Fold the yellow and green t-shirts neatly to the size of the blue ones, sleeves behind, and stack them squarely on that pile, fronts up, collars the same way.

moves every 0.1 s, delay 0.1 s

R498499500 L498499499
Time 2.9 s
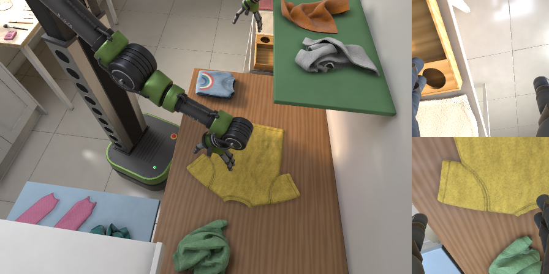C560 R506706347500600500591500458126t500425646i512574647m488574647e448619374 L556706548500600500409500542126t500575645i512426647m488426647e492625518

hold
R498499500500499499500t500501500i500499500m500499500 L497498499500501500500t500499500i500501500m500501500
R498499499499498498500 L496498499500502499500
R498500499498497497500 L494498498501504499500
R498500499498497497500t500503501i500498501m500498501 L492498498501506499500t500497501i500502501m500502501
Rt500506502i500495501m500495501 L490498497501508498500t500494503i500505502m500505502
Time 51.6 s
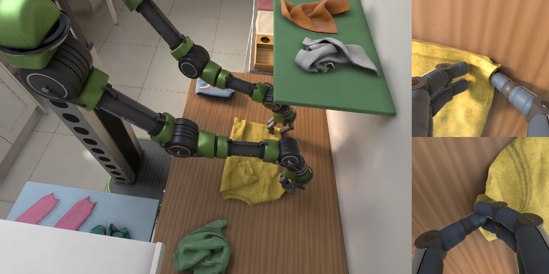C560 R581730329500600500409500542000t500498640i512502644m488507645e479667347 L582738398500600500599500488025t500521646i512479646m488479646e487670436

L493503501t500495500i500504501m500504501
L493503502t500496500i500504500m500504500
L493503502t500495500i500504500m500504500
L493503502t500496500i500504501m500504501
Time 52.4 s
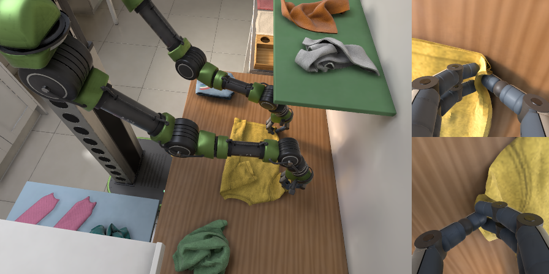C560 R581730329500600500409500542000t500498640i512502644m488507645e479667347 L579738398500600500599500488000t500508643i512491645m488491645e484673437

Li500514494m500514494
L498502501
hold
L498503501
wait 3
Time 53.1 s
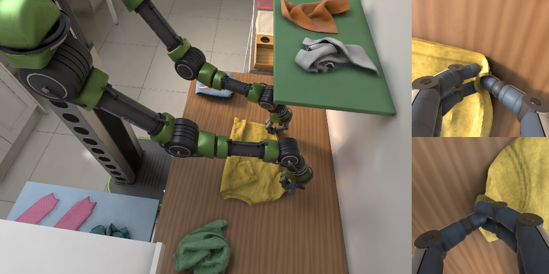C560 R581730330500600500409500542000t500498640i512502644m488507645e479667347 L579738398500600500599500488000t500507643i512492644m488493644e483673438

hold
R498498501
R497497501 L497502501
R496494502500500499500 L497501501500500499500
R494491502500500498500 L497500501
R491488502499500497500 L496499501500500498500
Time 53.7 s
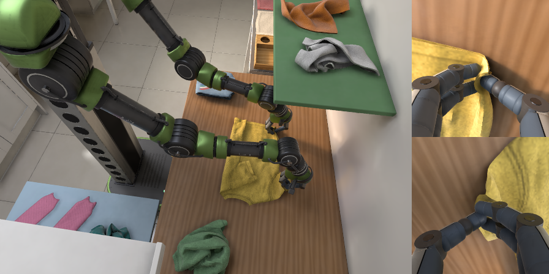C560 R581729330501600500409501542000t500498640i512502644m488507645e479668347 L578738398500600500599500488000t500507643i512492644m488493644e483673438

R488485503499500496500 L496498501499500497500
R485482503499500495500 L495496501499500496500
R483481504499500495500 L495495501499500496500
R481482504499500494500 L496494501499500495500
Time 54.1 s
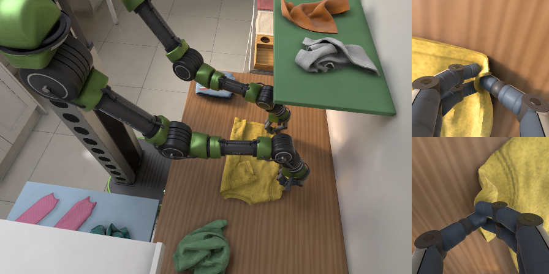C560 R577724330505600499409505542000t500498640i512502644m488507645e473673348 L578737398504600499599496488000t500507643i512492644m488492644e481675439

R480483505499500494500 L496494501499500495500
R480485505499500494500 L496494501499500495500
R480487505499500494500 L495495502499500495500
R479491505498500494500 L495495502498500494500
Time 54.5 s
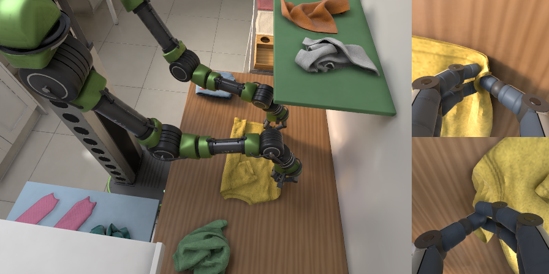C560 R572719332512599498410512542000t500498640i512502644m488507645e465679349 L577736399509600498599491488000t500507643i512493644m488492644e477678440

R478495505498500494500 L495496502498500494500
R477498505498500493500 L494496502498500494500
R477499505499500493500 L495496501499500494500
R476500505499500493500 L494497502499500494500
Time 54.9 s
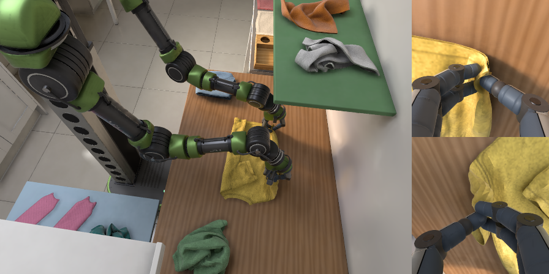C560 R565718333519598496411519541000t500498640i512502644m488507645e456684350 L575735399515599496598484488000t500507643i512493644m488493644e473681442

R476500506499500494500 L494497502499500494500
R475501506499500494500 L494497502499500494500
R475501506498500494500 L494497501499500494500
R475501505498500493500 L494498501499500494500
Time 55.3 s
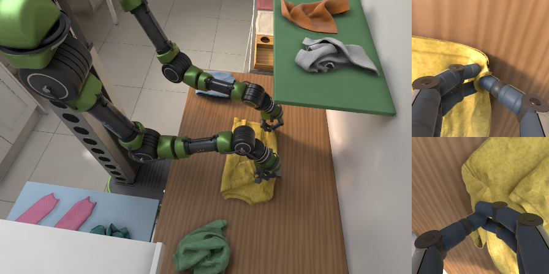C560 R558718335526596495413526541000t500499640i512502644m488507645e445689352 L574734399522598495597478488000t500507643i512493644m488493644e468683443

R476501505498500494500 L494498501498500494500
R477501505499500494500 L494499501498500494500
R478502505499500494500 L493500502499500495500
R479505505499500494500 L494500501499500495500
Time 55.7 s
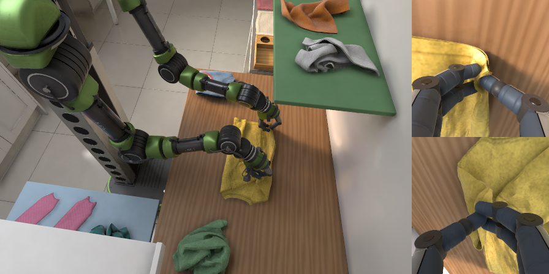C560 R551718336533594493415533541000t500499640i512502644m488507645e435692353 L573733400528596494595471489000t500507643i512493644m488493644e464686445

R479508505499500495500 L493500502499500495500
R480511505499500495500 L494499502499500494500
R481513505499500495500 L494500502499500495500
R481516505499500495500 L494501502499500495500
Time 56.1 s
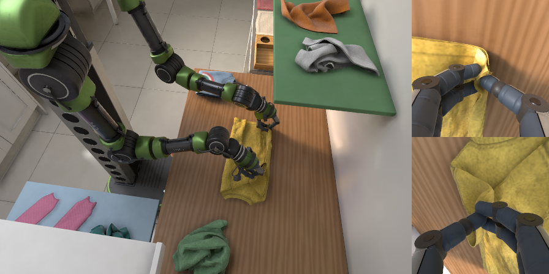C560 R544721338538592492417538540000t500499640i512502644m488507645e425693353 L571734400533594493593466489000t500507643i512493644m488493644e460687447

R482517504499500495500 L494501501499500495500
R484517504499500496500 L494502502499500495500
R486516503499500496500 L495501501499500496500
R488514503499500497500 L496501501499500497500
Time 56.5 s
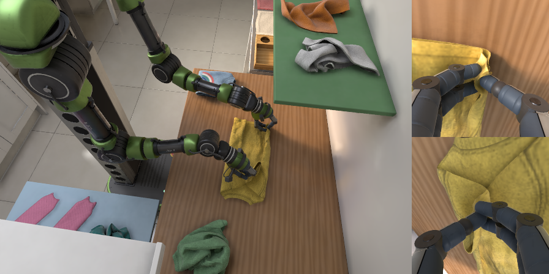C560 R539726339543590491419543540000t500499640i512502644m488507645e416694354 L569734400538592492591461489000t500507643i512493644m488493644e456689448

R491512502 L496501501499500498500
R494509502500500498500 L497500501499500498500
R496506501 L498500501
R497503501
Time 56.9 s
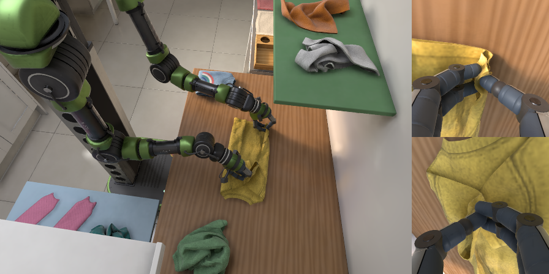C560 R537730339545589490420545540000t500499640i512502644m488507645e411694354 L568734400541591491591459490000t500507643i512493644m488493644e454690449

hold
hold
hold
R498500500
R496500501499500499500 L498499501500500499500
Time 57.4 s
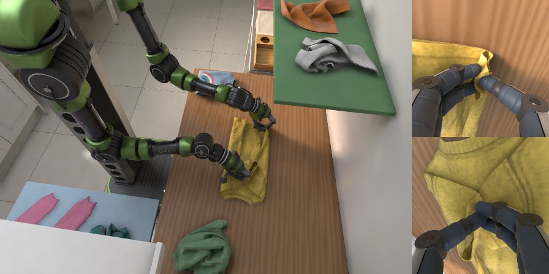C560 R536731340546588490420545540000t500499640i512502644m488507645e410694354 L568735400541591491590458490000t500507643i512493644m488493644e454690450

R494500501
R492501501 L497499501500500498500
R492501501499500499500 L497499501500500498500
R491502502 L496499502500500498500
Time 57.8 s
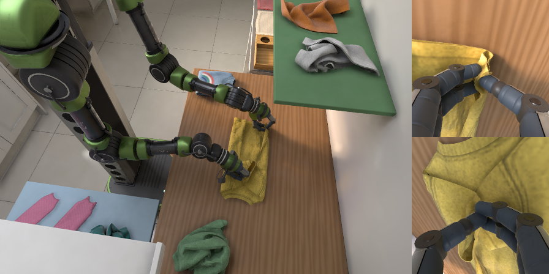C560 R535731340546588490421546540000t500499640i512502644m488507645e409694354 L568735401542590491590457490000t500507643i512493644m488493644e453690450

R491502502500500498500 L497499502500500498500
R491501502 L497499502499500498500
R491501501499500498500 L497499501499500497500
R491501501 L497499502
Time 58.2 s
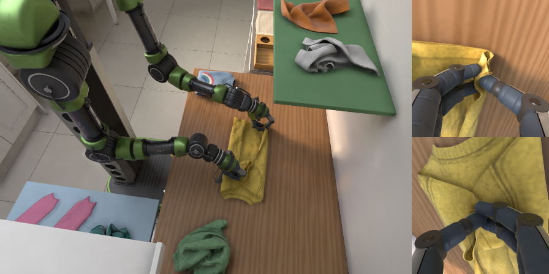C560 R532732340548587489421548539000t500499640i512502644m488507645e406694354 L567735401544589490589455490000t500507643i512493644m488493644e452690451

R492502501 L497499501
R494501501500500499500 L497499501500500499500
L498500501
hold
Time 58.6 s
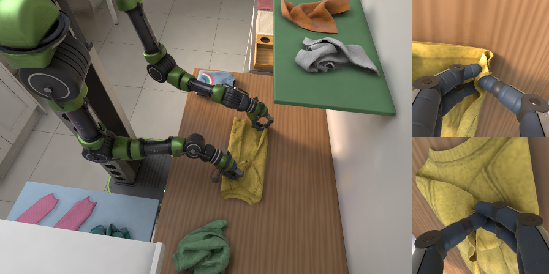C560 R530733340549587489422549539000t500499640i512502644m488507645e403693354 L567734401545589490588454490000t500507643i512493644m488493644e451691451

hold
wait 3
R499499501500500501500
R499499502500500503500 L499499500500500502500
R499498502501500505500t500507497i500494497m500490495 L499499501501500504500t500488494i500509497m500509497
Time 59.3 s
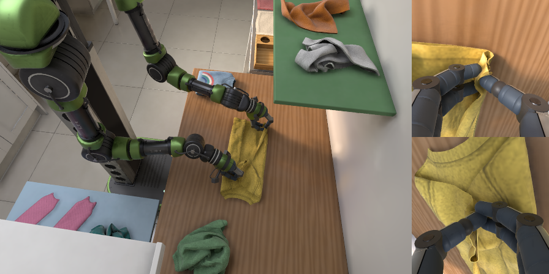C560 R530733340548587489422549539000t500499640i512502644m488507645e402693354 L567735401546589490588454490000t500507643i512493644m488493644e450691451

R500498503502500507500t500495502i500504501m500500499 L500498501501500507500t500500499i500499500m500499500
R500498503502500509500t500487505i500511503m500507501 L500498501502499508500t500508502i500493502m500494502
R501498504502500510500t500486505m500507501 L500498501502500509500t500510502i500491502m500491502
R500498504502500511500t500484504i500511502m500511502 L499498501502500509500t500512503i500490502m500490502
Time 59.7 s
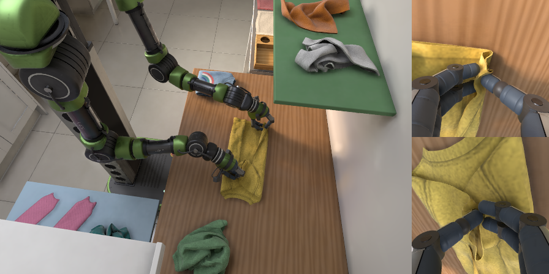C560 R530733341541591490418542540001t500491643i512509645m488510646e405694354 L567734402539592492591460490004t500511644i512489645m488490645e453690450

R500498504502500510500t500493502i500506501m500505501 L499498501502500509500t500507501i500494501
R500498504502500510500t500494500i500507500m500506500 L499498501502500509500t500505500i500495500m500495500
R500498504502500510500 L499498501501500508500t500503500i500496500m500496500
R500498503502500509500t500497500i500505500m500504500 L499498501501500507500
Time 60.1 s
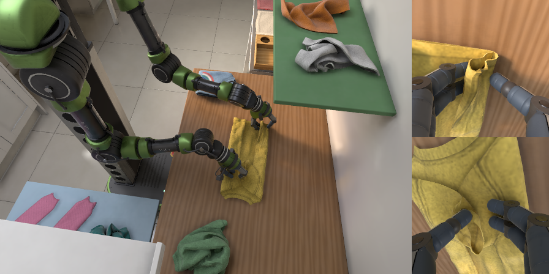C560 R530732342531595493414531541020t500480646i512518647m488518647e411694354 L566734402530595494595470489022t500520645i512481646m488481647e456689449

R500498503502500507500t500498500i500503500 L499498500501500505500
Lt500501500
R499499501
L499499501500500501500
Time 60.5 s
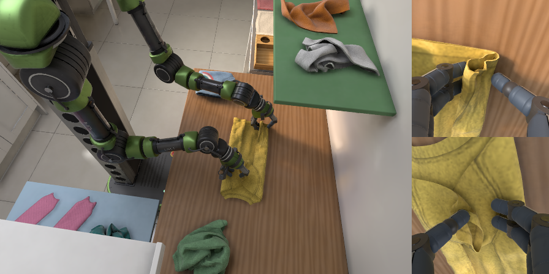C560 R530732343524597494412524541026t500478646i512521647m488521647e415694354 L566734402525597495596475489026t500522645i512479647m488479647e459688448

hold
hold
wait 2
L499499500
hold
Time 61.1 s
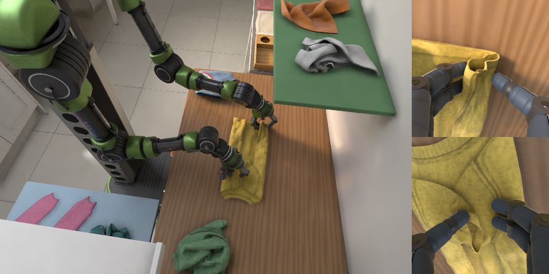C560 R530732343524597495412524542026t500478646i512521647m488521647e416694354 L566734402524597495596476489026t500522645i512479647m488479647e459688448

R500499500
R501499500500500501500 L499499500500500501500
R503498500500500502500
R505498500501499503500 L499499501501500502500
R507498500501499504500 L498499501501500503500
R508498500501500505500 L498499501501500504500
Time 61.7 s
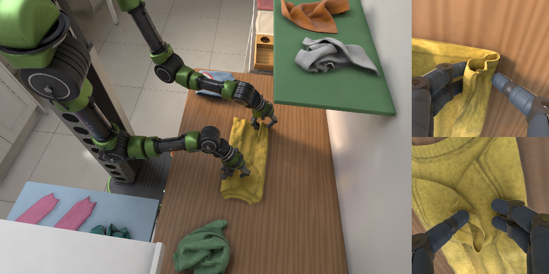C560 R531732343522597495412522541026t500478646i512521647m488521647e417694354 L566734402523597495597477489026t500522645i512479647m488479647e460688447

R510497500501500506500 L497499501501500505500
R511498500502500507500 L497499501501500506500
R512498500502500508500 L496499501502500507500
R511498500502500509500 L496499501502500508500
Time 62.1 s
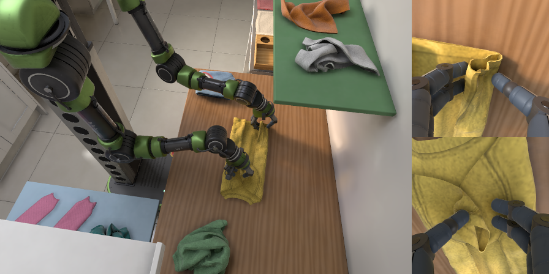C560 R534731343516599496410516541026t500478646i512521647m488521647e424693354 L565734402518598496598482489026t500522645i512479647m488479647e462687447

R509498501502500510500 L496499501502500509500
R507499502502500511500 L495499502502500510500
R506501503503500512500 L494499502502500511500
R505503504503500512500 L493499502503500512500
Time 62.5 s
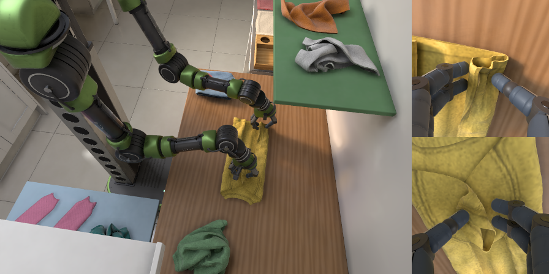C560 R537731343505600499409505542026t500478646i512521647m488521647e433692354 L564734402508600498599492488026t500522645i512479647m488479647e465685445

R504505504503500512500 L492500502503500514500
R502505503502500511500 L493499502503500513500
R501504502502500509500 L493499502502500512500
R499503502 L493499502502500510500
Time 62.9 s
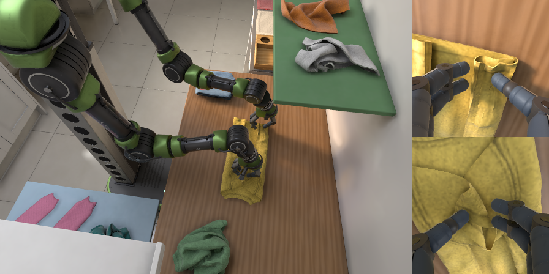C560 R538733344492600502409492542026t500478646i512521647m488521647e442690353 L562734403494600502599506488026t500522645i512479647m488479647e470682443

R496501502 L492499502502500509500
R492500503 L493499501502500507500
R488499503 L493499501501500506500
R485500504 L494499501501500505500
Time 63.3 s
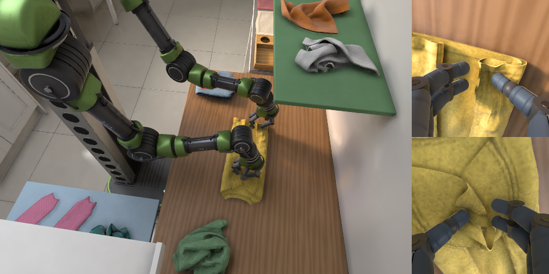C560 R538734345487599503410487542026t500478646i512521647m488521647e443689353 L559734404484599504598517489026t500522645i512479647m488479647e473680442

R482500504 L494500502501500504500
R481499505 L494499502501500504500
R481499504 L494499502
R482499504 L493499501500500503500
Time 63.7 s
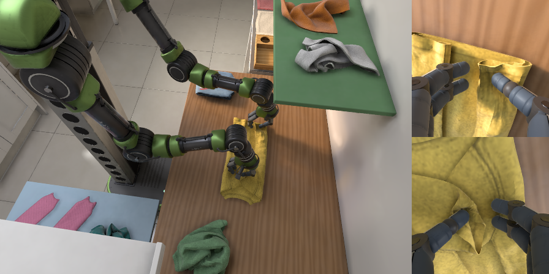C560 R533734346487599503410487542026t500478646i512521647m488521647e438691353 L558734404479598505597522489026t500522645i512479647m488479647e474680441

R482500503 L493499501
R483500503 L493499502500500502500
R483500503 L492499503501500502500
R484499503 L492499503501500502500
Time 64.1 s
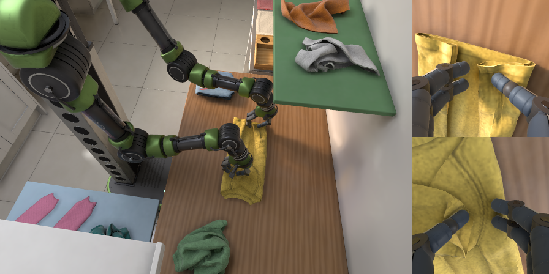C560 R527734347487599503410487542026t500478646i512521647m488521647e433692354 L556734404476597505596524489026t500522645i512479647m488479647e474680442

R484499502 L492499502
R483499502 L492499502500500502500
R483499501 L492499502
R481500501m500501500 L493499502t500501500i500499500m500499500
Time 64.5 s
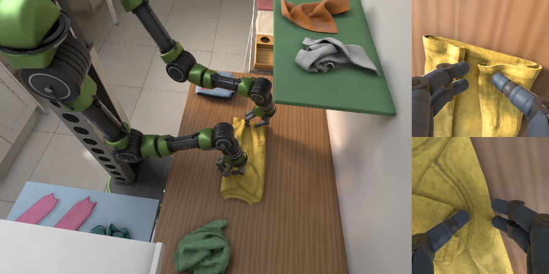C560 R522734348487599503410487542026t500478646i512521647m488521647e429693354 L553734405474596506596526489027t500522645i512479647m488479647e473681442

R481499501 L494499501
R480498501t500498500i500501500m500502500 L495498499500499500500t500503500i500497500m500497500
R479495500 L494496498500498499500
R478492499499501499500t500498500i500502500m500502500 L494493496501496498500t500504500i500495500m500496500
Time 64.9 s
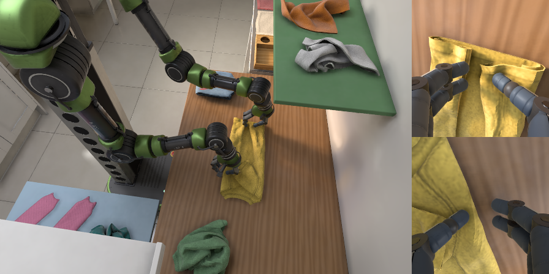C560 R516734348487599503410487542027t500477646i512521647m488522647e423694354 L551734405473596506596527489029t500524645i512478647m488478647e472681442

R477488498499502498500i500502500 L493491495501493496500
R476485497499502497500t500498500i500503500m500502500 L493489494501491495500t500504500i500495500m500495500
R475481496499502496500m500502500 L492487493501489494500i500497500
R474479495499503496500t500498500i500502500m500502500 L492485492501488494500t500504500i500496500m500496500
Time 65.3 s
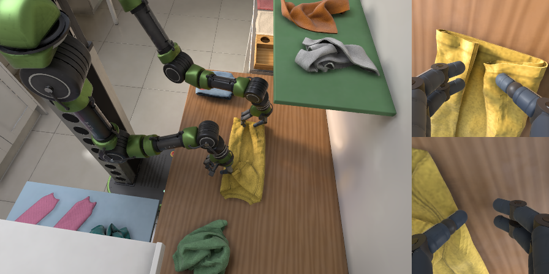C560 R510731347489599503410489543031t500475646i512524647m488524647e416694354 L550731404476597505597524496038t500528646i512473647m488474647e470682442

R474478495499503496500m500502500 L492484491501487494500m500497500
R476478495499503496500t500498500i500502500m500502500 L492484491501487493500t500504500i500497500m500497500
R478479495499503496500 L493485491501488493500
R480480495499503496500 L494486492501489494500t500503500i500497500m500497500
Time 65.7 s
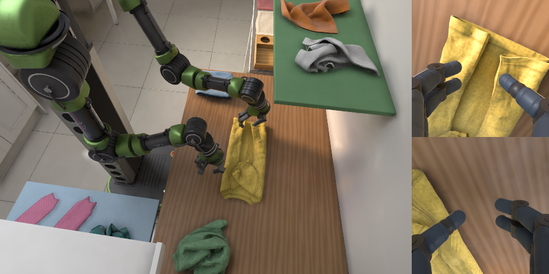C560 R502724345494600502411494546036t500473646i512526647m488526647e407694354 L548727401482598503598517509046t500532646i512469647m488469647e467683441

R482482496499502496500t500499500m500501500 L495487492501490495500
R485485497499502497500i500501500 L495489494500491495500t500502500m500498500
R487487497 L496491494500493496500
R490490498499501498500 L496493496500495497500i500499500m500499500
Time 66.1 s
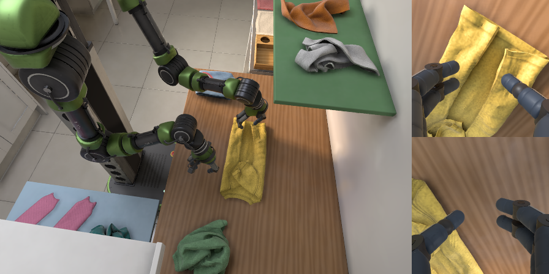C560 R496718344498600501412498548038t500472646i512527647m488527647e401693354 L546723398489599502597511521051t500535646i512467647m488467647e465684440

R493493499 L498494498501496498500
R495496500
R497497500 L499498499
hold
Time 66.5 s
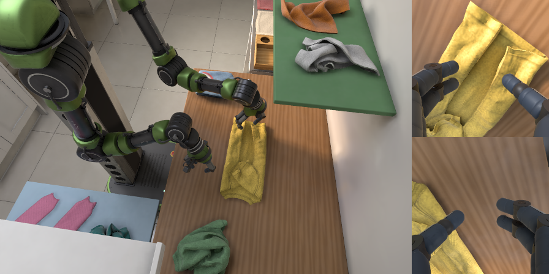C560 R494716343500600500413500549039t500472646i512528647m488527647e398693354 L546721397491600502596508526052t500535645i512466647m488466647e464684439

hold
hold
L499499500499499499500i500499500m500499500
L499499499499498499500t500502500i500497500m500497500
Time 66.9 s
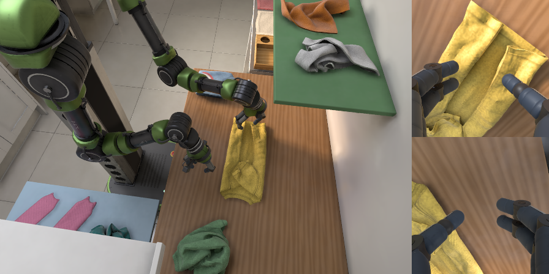C560 R493715343500600500413500549039t500472646i512528647m488527647e398693355 L546721397491600502596508526052t500535645i512466647m488466647e464684439

L499499497500496498500
L499499495500495498500t500504500i500496500m500496500
L499499492500492497500
L499499490500490497500t500504500i500496500m500496500
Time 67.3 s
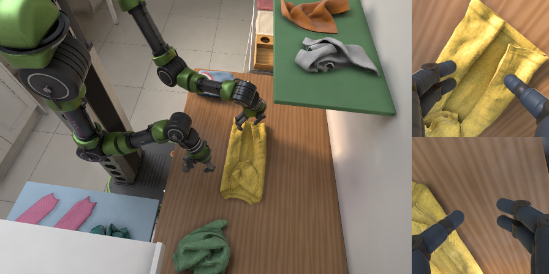C560 R493715343500600500413500549039t500472646i512528647m488527647e398693355 L545721395493600502595506530058t500538645i512463647m488463647e464684439

L499500488500488496500t500505500i500495500m500495500
L499500486499486495500i500496500m500496500
L499500485499485495500t500506500i500494500m500494500
L499500484499484495500t500504500i500496500m500496500
